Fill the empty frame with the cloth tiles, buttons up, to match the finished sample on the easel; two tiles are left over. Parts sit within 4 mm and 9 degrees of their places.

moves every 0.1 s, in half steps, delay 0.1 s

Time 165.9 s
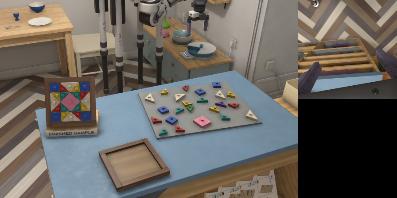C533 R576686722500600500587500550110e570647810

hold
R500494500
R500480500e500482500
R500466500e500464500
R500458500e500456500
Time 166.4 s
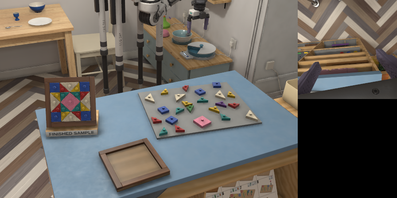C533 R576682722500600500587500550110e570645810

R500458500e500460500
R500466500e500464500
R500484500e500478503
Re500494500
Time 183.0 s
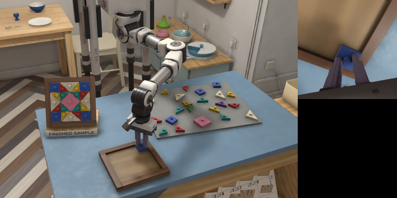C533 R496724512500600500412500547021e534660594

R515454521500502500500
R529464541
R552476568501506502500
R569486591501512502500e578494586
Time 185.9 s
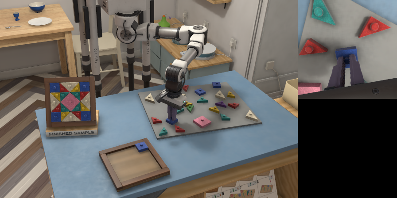C533 R530724558500600500422500562011e565658641

R483452483500502500500
R466458469500504500500
R442470444500508500500
R423484424500512500500
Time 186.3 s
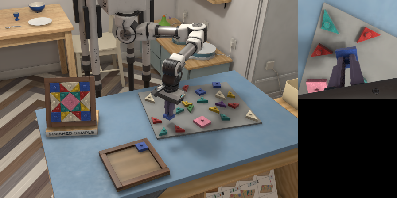C533 R525714553500600500423500564011e563654637

R411494413500516500500
R407496411499518498500e442506397
R406498409497520500500
R406498409498520501500
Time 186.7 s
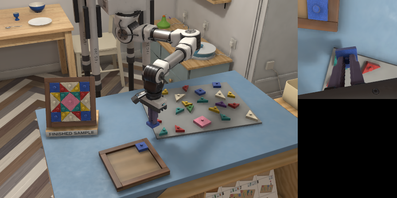C533 R505713534500600501432500573011e552653615

R406500409500520500500
R408500410499520498500
R410500411497520500500
R414500416497518500500
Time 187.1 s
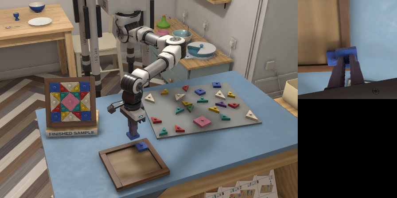C533 R485712515500600501443499582011e534654594

R425504427497512500500
R443510441
R465514461497502500500
R482516479
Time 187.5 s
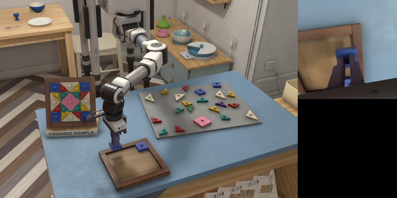C533 R470714500500600501450500586011e512656581

R492516491
R497514497
R502510499
R502506499
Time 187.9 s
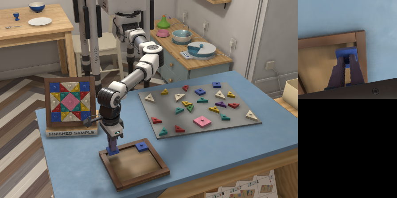C533 R468717498500600500450500587011e508657580

hold
hold
hold
R500512503
R498522504500502500500
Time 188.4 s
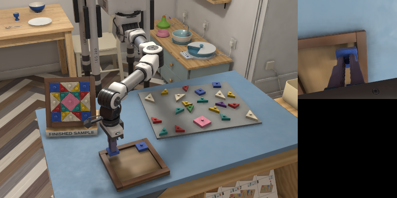C533 R468717498500600500450500587011e508658580

R498524501
R498520501
R496516501
R493514504
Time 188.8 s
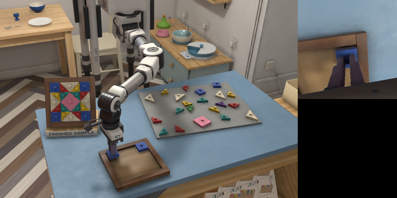C533 R468722499500600500451500587011e509661580

R494510502
R497508503501500502510
R497504503501500502509
hold
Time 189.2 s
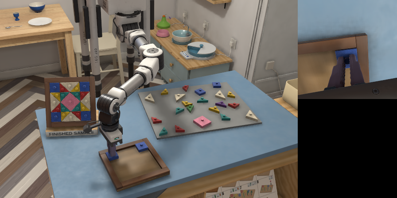C533 R467724499500600499451501587011e509661580

hold
hold
hold
hold
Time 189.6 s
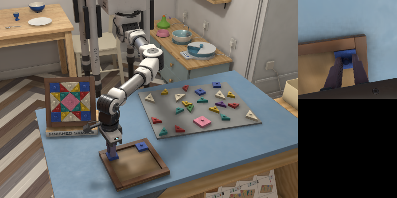C533 R466724499500600500451500587020e508661580

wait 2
R503482500
R511464504
R533458514
R557468525
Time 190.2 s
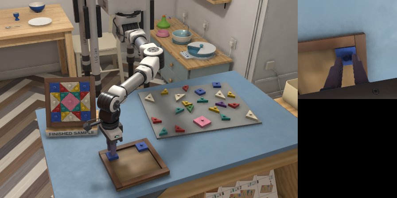C533 R467720500500600500451500587020e510659580

R585478536500502500500
R604486546500504500500
R613490551503506500500
R616494551503508500500
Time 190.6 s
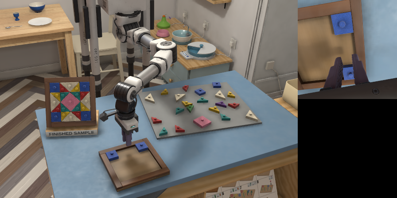C533 R485715507500600499452501588020e526656588

R616498551500508500500
R616498551500508500500e572506567
R616498551503510500500
R618500550503510500500
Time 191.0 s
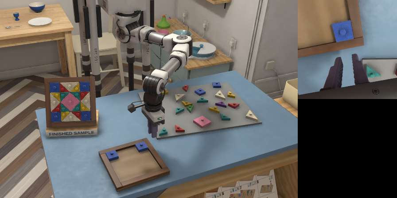C533 R510714518500600499457501590020e543655603

R618498550500508500500
R616498551500508500500
R616498551502510499500
R616500551502510499500
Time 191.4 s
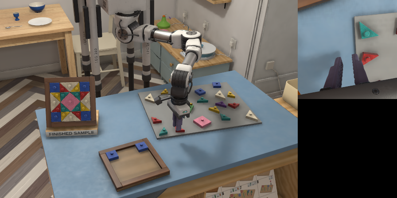C533 R536714529500600499464501593020e555656618

R616498551500508500500
R618498553500508500500
R618498550500510500500
R618500550502510499500
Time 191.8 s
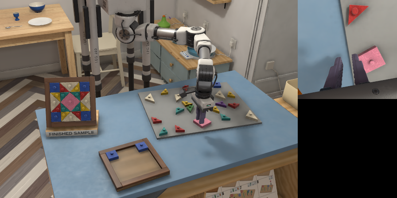C533 R562713541500600499470501596020e561656632

R616500551502508499500
R616498551500508500500
R616500551500508500500
R615502550500508500500
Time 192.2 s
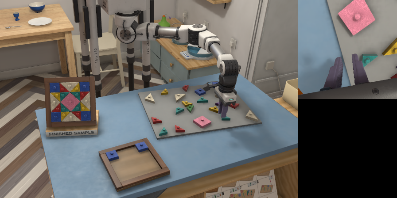C533 R587713552500600500477500597020e564656639

R614506548502506499500
R607508546500504497500
R589514538
R570520530
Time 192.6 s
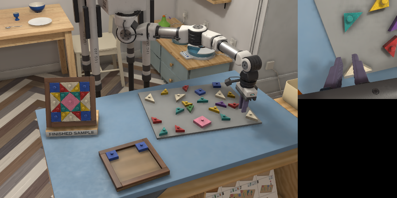C533 R612714562500600500482500598020e564657639

R543522516
R522520508
R507512502
R500506500500500500500
